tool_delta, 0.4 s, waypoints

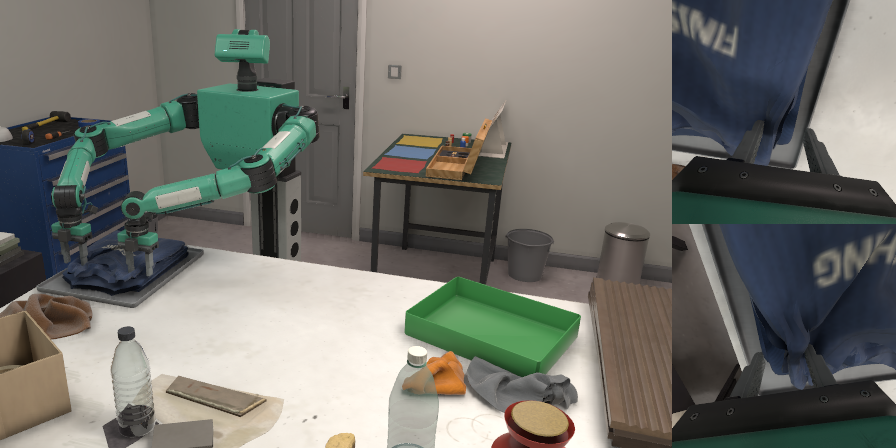R -809 817 1812, 0 100 -2, 96 -1 -27, 52. L -584 816 1741, -1 100 -3, 96 0 -27, 52. Base. Camera 1687, 1 35 94, 100 -2 0

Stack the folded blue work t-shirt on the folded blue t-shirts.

R499480476500500500503 L499521475500500500503 B500500500
